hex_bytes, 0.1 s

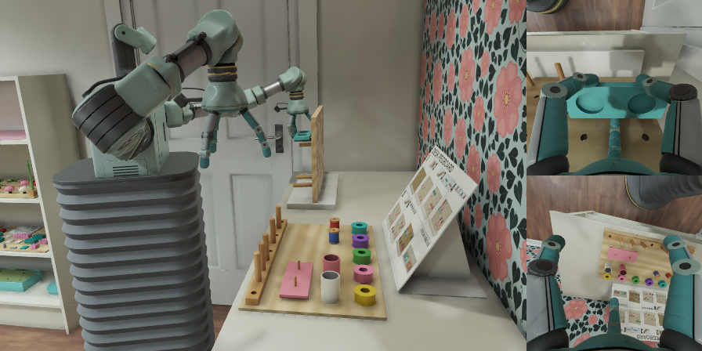R -83 179 849, 0 100 0, 49 0 87, 142, tips 0 -82 147, 71 41 147, -71 41 147. L 143 301 1753, 5 100 -1, -31 3 95, 73, tips 0 43 146, 33 -14 145, -48 -26 147. Base. Camera 530, -1 26 96, 100 5 0

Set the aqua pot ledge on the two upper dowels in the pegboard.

800800800800800800000800800800800800800800800800809801829800800800969800800800800800800800800800800800800
